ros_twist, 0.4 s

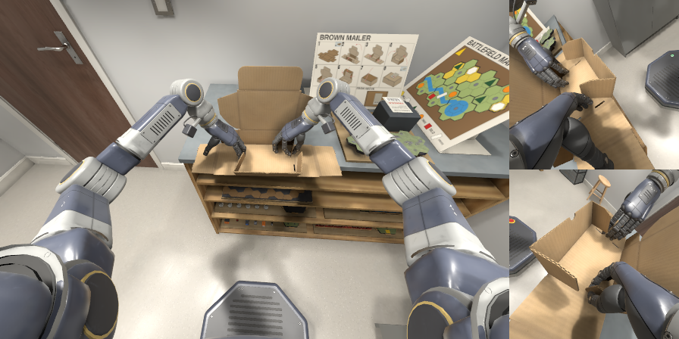R 592 -111 876, 2 -18 -98, -2 98 -18, 23, tips 18 48 122, 21 62 125, 4 109 123, -13 110 120, -29 109 100. L 542 139 889, -1 21 -98, -4 98 21, 96, tips 15 15 122, 21 -109 122, 4 -109 123, -13 -110 120, -28 -107 100. Base. Head 3 51. Camera 108 4 1367, 62 4 -78, 6 -100 0

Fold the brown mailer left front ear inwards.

right_twist: {linear: {x: 0.000, y: 0.000, z: 0.000}, angular: {x: 0.00, y: 0.00, z: 0.00}}
right_gripper: {position: 0.008}
right_thumb: {thumb_x: 0.000, thumb_y: 0.000, thumb_z: 0.000}
right_index: {index_x: 0.000, index_y: 0.000, index_z: 0.000}
right_middle: {middle_x: 0.000, middle_y: 0.000, middle_z: 0.000}
right_ring: {ring_x: 0.000, ring_y: 0.000, ring_z: 0.000}
right_little: {little_x: 0.000, little_y: 0.000, little_z: 0.000}
left_twist: {linear: {x: 0.046, y: 0.185, z: 0.013}, angular: {x: 0.00, y: 0.00, z: 0.41}}
left_gripper: {position: 0.096}
left_thumb: {thumb_x: 0.000, thumb_y: 0.000, thumb_z: 0.000}
left_index: {index_x: 0.000, index_y: 0.000, index_z: 0.000}
left_middle: {middle_x: 0.000, middle_y: 0.000, middle_z: 0.000}
left_ring: {ring_x: 0.000, ring_y: 0.000, ring_z: 0.000}
left_little: {little_x: 0.000, little_y: 0.000, little_z: 0.000}
cmd_vel: {linear: {x: 0.000, y: 0.000}, angular: {z: 0.000}}
head: {pan: 0.00, tilt: 0.00}
